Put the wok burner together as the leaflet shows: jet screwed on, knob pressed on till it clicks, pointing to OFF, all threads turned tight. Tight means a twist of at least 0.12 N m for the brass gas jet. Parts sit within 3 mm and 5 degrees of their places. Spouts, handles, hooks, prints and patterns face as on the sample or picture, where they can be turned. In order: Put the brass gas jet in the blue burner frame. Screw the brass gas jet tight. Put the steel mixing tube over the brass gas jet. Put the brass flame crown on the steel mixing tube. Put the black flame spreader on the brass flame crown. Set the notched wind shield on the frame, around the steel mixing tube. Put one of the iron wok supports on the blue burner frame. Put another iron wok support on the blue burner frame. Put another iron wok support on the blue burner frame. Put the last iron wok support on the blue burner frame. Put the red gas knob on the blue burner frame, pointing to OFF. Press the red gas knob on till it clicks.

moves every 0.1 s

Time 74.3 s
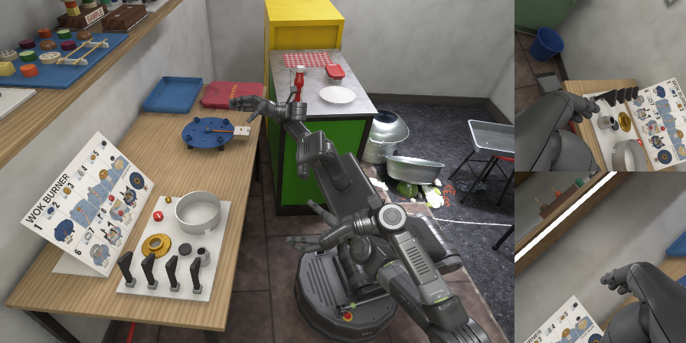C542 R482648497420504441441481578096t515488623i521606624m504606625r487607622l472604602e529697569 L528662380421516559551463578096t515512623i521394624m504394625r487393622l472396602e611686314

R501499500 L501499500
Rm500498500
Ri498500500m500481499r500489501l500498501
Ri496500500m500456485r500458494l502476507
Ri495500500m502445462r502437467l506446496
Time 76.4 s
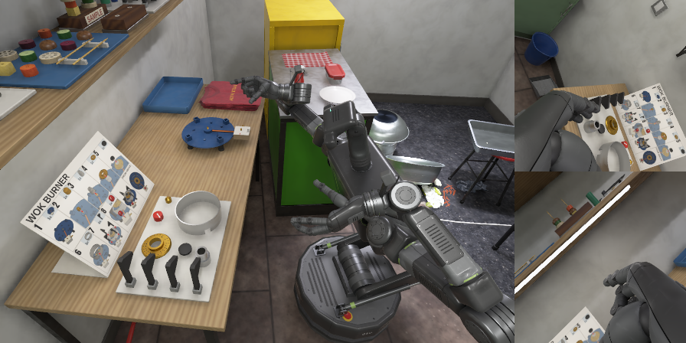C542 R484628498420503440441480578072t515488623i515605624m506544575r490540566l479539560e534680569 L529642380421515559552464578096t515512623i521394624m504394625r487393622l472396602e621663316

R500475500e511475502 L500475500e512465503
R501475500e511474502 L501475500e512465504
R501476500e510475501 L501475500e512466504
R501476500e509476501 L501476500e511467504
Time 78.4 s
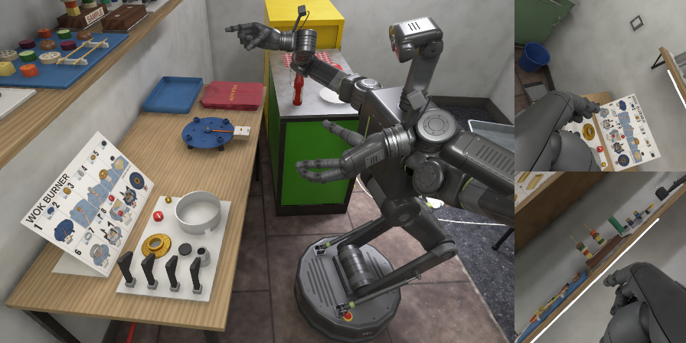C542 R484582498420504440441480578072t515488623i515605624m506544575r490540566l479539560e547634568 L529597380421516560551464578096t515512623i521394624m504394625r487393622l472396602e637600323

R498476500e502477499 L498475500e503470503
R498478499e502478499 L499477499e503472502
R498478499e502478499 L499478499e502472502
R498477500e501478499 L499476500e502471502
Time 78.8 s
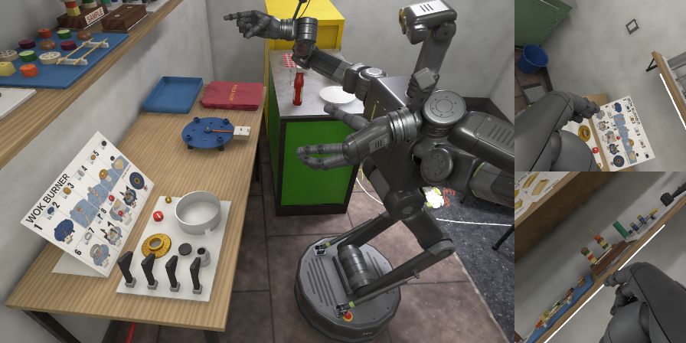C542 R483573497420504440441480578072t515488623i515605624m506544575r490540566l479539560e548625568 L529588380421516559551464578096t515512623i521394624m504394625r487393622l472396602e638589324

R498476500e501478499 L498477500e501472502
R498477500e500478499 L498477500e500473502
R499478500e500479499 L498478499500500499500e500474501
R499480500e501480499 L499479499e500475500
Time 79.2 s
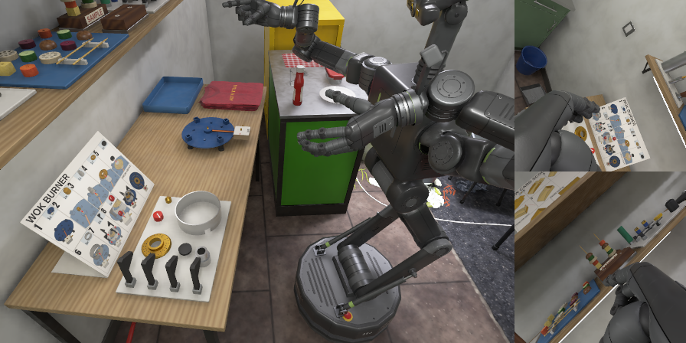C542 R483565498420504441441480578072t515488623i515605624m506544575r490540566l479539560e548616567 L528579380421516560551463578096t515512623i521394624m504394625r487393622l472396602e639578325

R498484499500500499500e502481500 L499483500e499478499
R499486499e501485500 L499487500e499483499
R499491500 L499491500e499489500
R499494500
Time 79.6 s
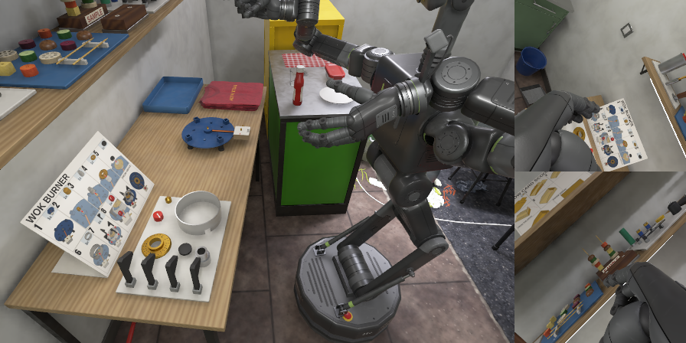C542 R483560497420504440441481578072t515488623i515605624m506544575r490540566l479539560e549610567 L528574380421516560551463578096t515512623i521394624m504394625r487393622l472396602e639571324

hold
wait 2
R500499500
hold
L499497500
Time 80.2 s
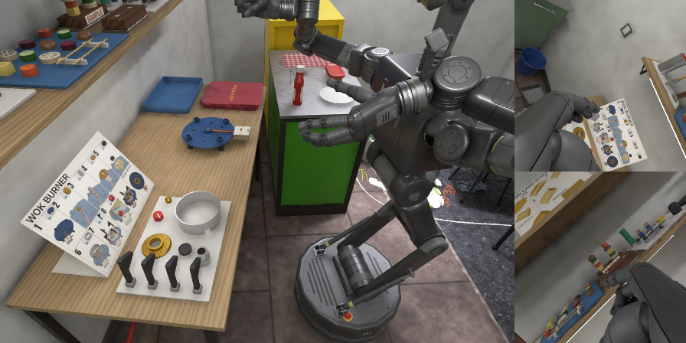C542 R483560497420504440441481578072t515488623i515605624m506544575r490540566l479539560e548610567 L528574380421516560551463578096t515512623i521394624m504394625r487393622l472396602e639571324

L499490500
L499482500
L500474500
L500469500
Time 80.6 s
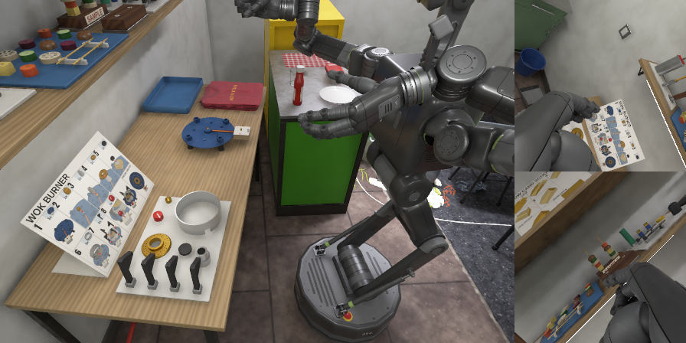C542 R483560497420504441441481578072t515488623i515605624m506544575r490540566l479539560e548610567 L528568380421516560551463578096t515512623i521394624m504394625r487393622l472396602e639568326

L500468500
L500469500
L499475500
L499480500
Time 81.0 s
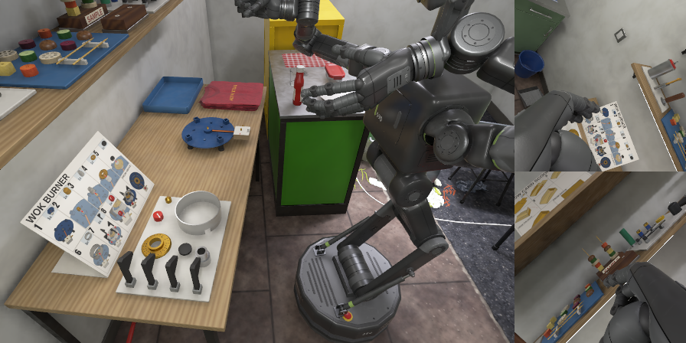C542 R483560498420504441441481578072t515488623i515605624m506544575r490540566l479539560e548610567 L528558380421516559551463578096t515512623i521394624m504394625r487393622l472396602e640563329

L499488500
hold
hold
hold
hold
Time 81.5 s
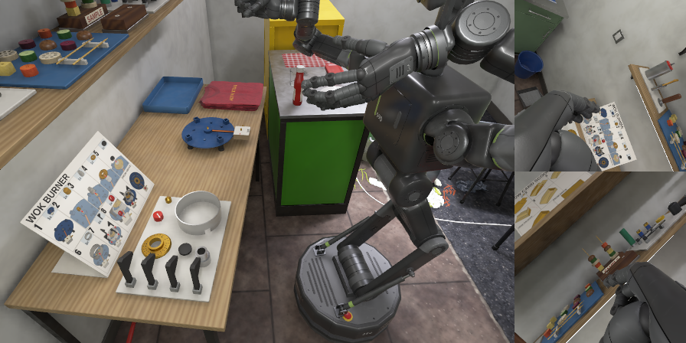C542 R483560497420504440441481578072t515488623i515605624m506544575r490540566l479539560e548610567 L528554380421516560551463578096t515512623i521394624m504394625r487393622l472396602e640562330

hold
L499499499
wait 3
R507499500
R515499500
R523499501
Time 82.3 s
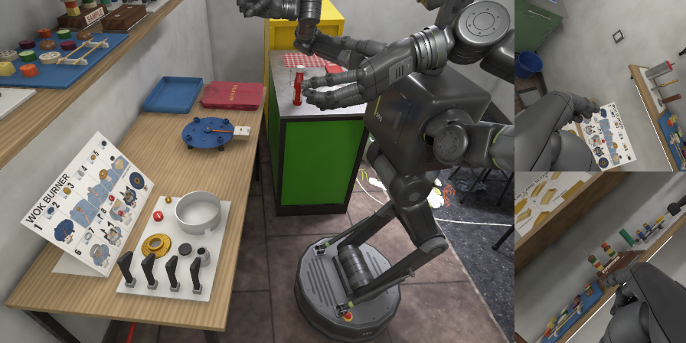C542 R485560497420504440441481578072t515488623i515605624m506544575r490540566l479539560e549610568 L528554380421516560551463578096t515512623i521394624m504394625r487393622l472396602e640562330

R525500501
R523500501
R517500500
R509499500
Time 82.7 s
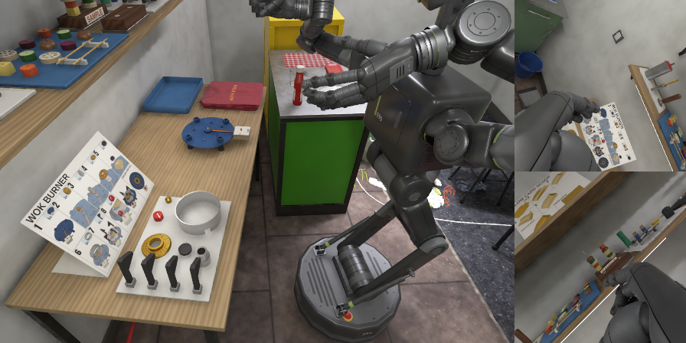C542 R494560498420504441441481578072t515488623i515606624m506544575r490540566l479539560e552608570 L528554380421516560551463578096t515512623i521394624m504394625r487393622l472396602e640562330

R503499500
hold
hold
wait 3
R498499500
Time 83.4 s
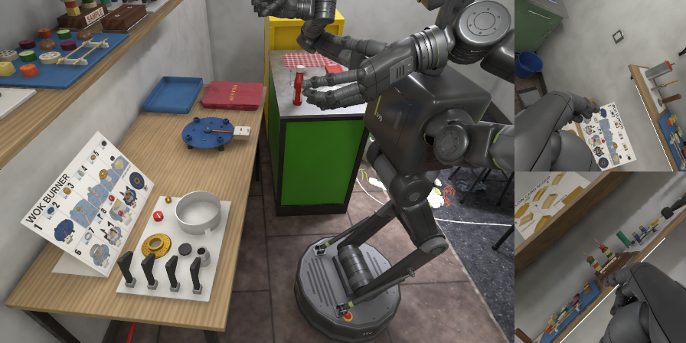C542 R495560498420504440441481578072t515488623i515606624m506544575r490540566l479539560e552608570 L528554380421516560551463578096t515512623i521394624m504394625r487393622l472396602e640562330

hold
hold
hold
B501500501
B507499505
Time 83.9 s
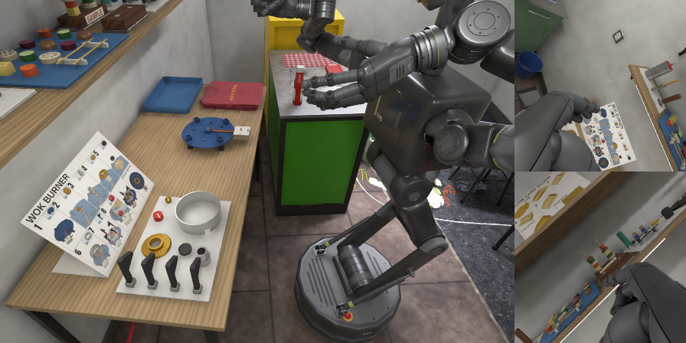C542 R495560498420504440441481578072t515488623i515606624m506544575r490540566l479539560e552608570 L528554380421516559551463578096t515512623i521394624m504394625r487393622l472396602e640562330

B518497512
B531495522
B544493530
B553492536
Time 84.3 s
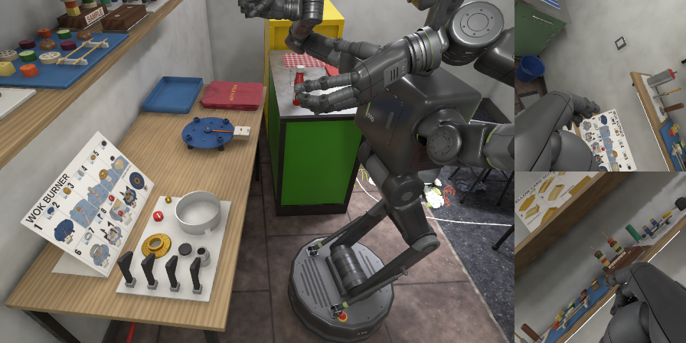C542 R482559491423504436437481575072t515488623i515606624m506544575r490540566l479539560e534608566 L522553375418516555547464580096t515512623i521394624m504394625r487393622l472396602e634561332

B560491540
B562492543
B561492543
B556492539
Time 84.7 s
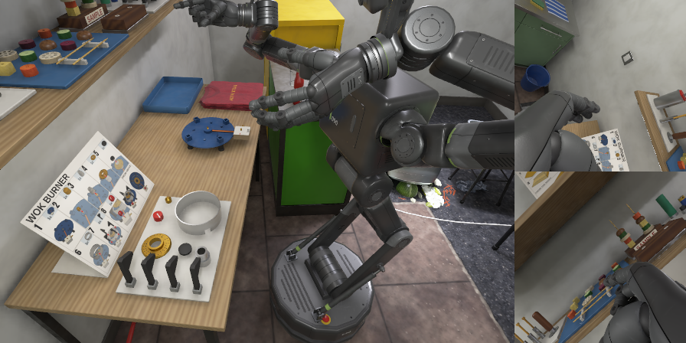C542 R453560477430505428429481568072t515488623i515606624m506544575r490540566l479539560e495608555 L505554365413517546538463585096t515512623i521394624m504394625r487393622l472396602e623562334

R506497498 B551493535
B541494528
B529496520
B515497511
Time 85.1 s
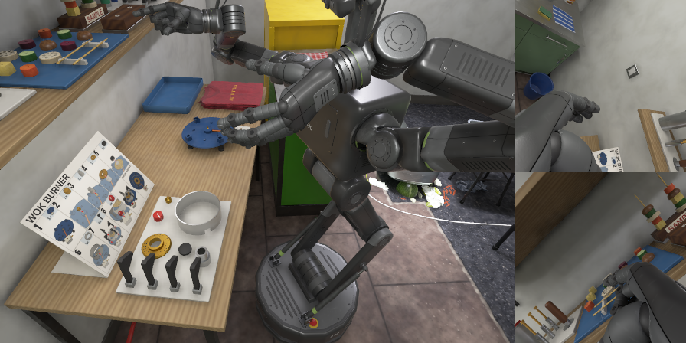C542 R430560459438505422422481560072t515488623i515606624m506544575r490540566l479539560e468608544 L492554353409517537529463588096t515512623i521394624m504394625r487393622l472396602e615562335

hold
hold
hold
hold
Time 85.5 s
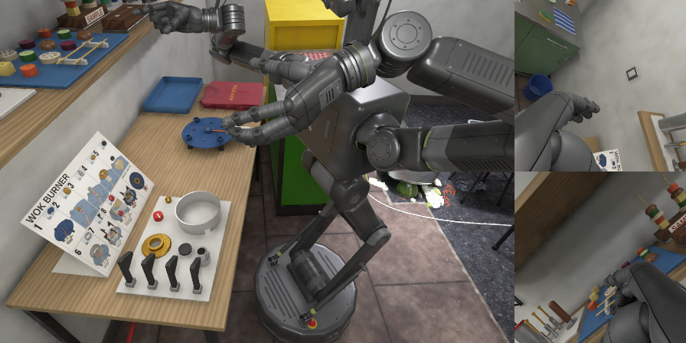C542 R432559459438504421422481560072t515488623i515606624m506544575r490540566l479539560e467608543 L495553354408516537529464589096t515512623i521394624m504394625r487393622l472396602e615562335

hold
hold
hold
hold
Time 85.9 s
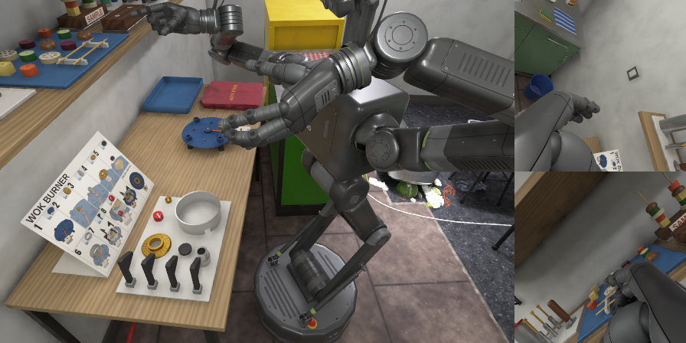C542 R430560458439504421422481560072t515488623i515606624m506544575r490540566l479539560e466608543 L493554353408516536529463588096t515512623i521394624m504394625r487393622l472396602e615562335

hold
R501499500
R500500498500499500500
R498501494499497499500
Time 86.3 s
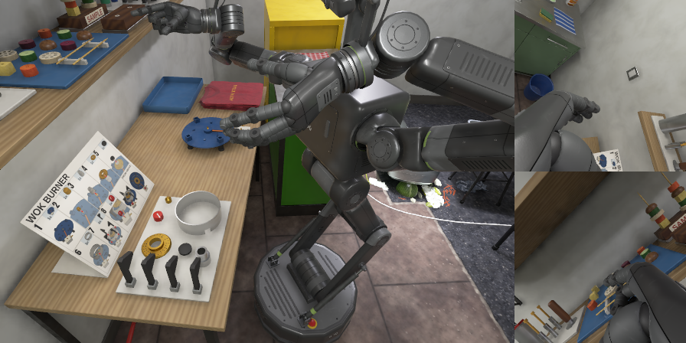C542 R431560458439504421422481560072t515488623i515606624m506544575r490540566l479539560e466608543 L494554353408516536529463589096t515512623i521394624m504394625r487393622l472396602e615562335

R498502489498495498500
R498503483497492497500
R499504477496489496500
R499505471495486495500
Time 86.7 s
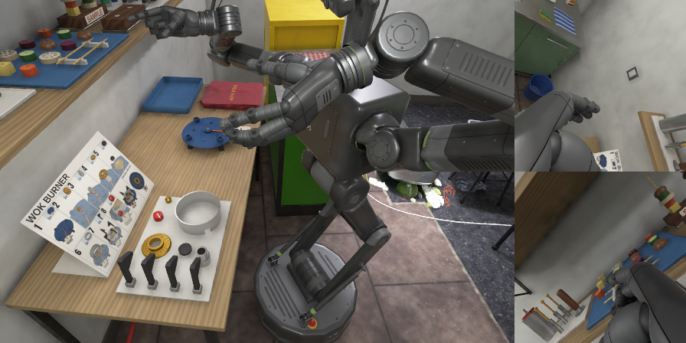C542 R431561453445503416417485554072t515488623i515606624m506544575r490540566l479539560e465610541 L493554353408516536529463589096t515512623i521394624m504394625r487393622l472396602e615562335

R501505467493483494500
R502506463491481493500
R504506460489479491500
R507506458487476490500e492512485
